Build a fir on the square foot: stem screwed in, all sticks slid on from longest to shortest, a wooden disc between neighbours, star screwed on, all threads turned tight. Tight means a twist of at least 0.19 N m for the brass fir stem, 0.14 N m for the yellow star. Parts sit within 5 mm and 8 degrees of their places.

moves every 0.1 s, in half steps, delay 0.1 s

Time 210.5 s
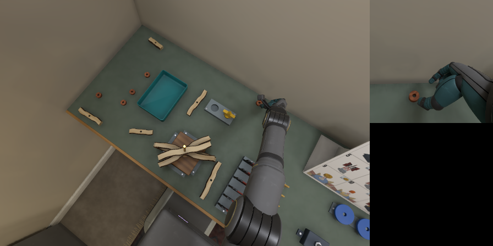C576 R584665312485591540594500535024t513514604i513565605m505536562e530590222

R497520508500506500500
R494540517500510500500
R491558525500514500500
R491566525500514500500
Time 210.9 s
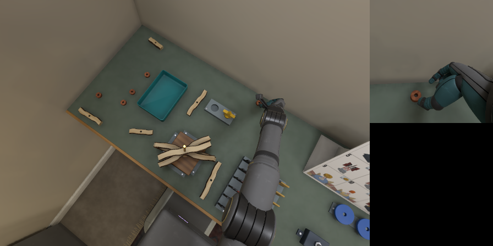C576 R583668314486591540595500532024t513514604i513565605m505536562e529593223

R491560521
R492550512
R496532507
hold
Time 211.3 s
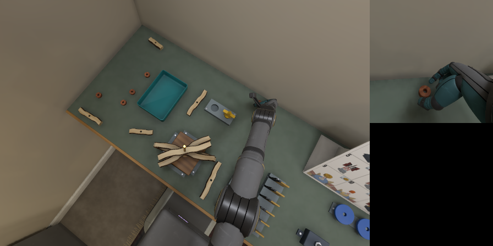C576 R582676317488591540596500527024t513514604i513565605m505536562e527604226

hold
Rt500503500i500497500
Rt500505500i500495500
hold
Rt500505500i500495500
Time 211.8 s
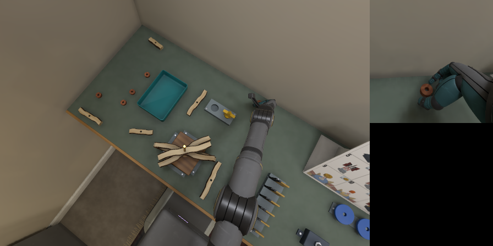C576 R582678317488591541596500527022t513515604i513563605m505536562e527606226

Rt500504500i500495500
Rt500504500i500495500
Rt500504500i500495500
Rt499505500i500495500
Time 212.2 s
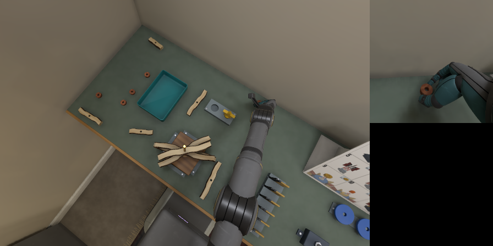C576 R582678317488591541596500527015t513519605i513557605m505536562e527606226

Rt499505500i500495500
R500504500t499503499i500497499
Rt500504499i501496499m500500498
Rt500506498i501493498
Rm500500497
Rt500506499
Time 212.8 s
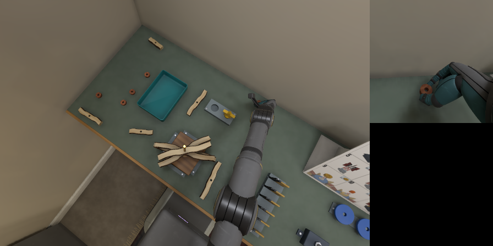C576 R582678317488591541596500527012t513521604i513554606m505536560e527606226

hold
Rm500500498
hold
R502500501
R502484501
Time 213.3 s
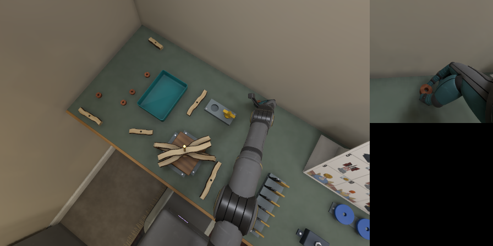C576 R582678317488591541596500527011t513521605i513554606m505536558e527606226

R503464499
R502430497
R505406492500498500500
R510386478500492500500
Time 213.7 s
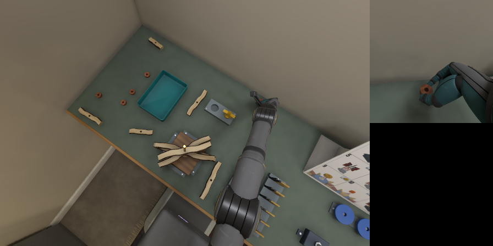C576 R582671317488591541596500527011t513521605i513554606m505536557e527602226

R519380460500486500500
R528384437500478500500
R535392420498470499500
R540400409498466499500
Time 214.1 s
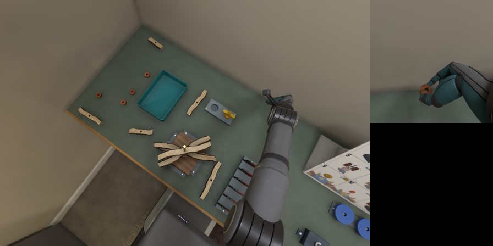C576 R585653311486590540594500534011t513521605i513554606m505536557e528585221

R541402403500462500500
R542404401500460500500e578428372
R542402401500460500500e573446371
R542402401500460500500
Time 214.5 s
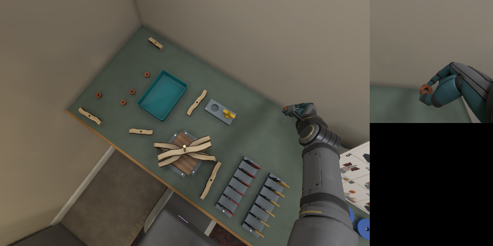C576 R591639296479591536586500551011t513521605i513554606m505536557e539570205

R544404402500462500500
R541412410500464500500
R538424420501468503500
R528442437501476503500
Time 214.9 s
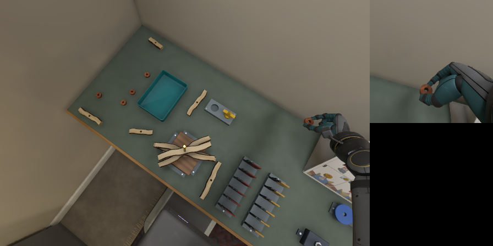C576 R597624282473591531574499567011t513521605i513554606m505536557e547564188

R522460455501484503500
R512478474
R506490487500494500500
hold
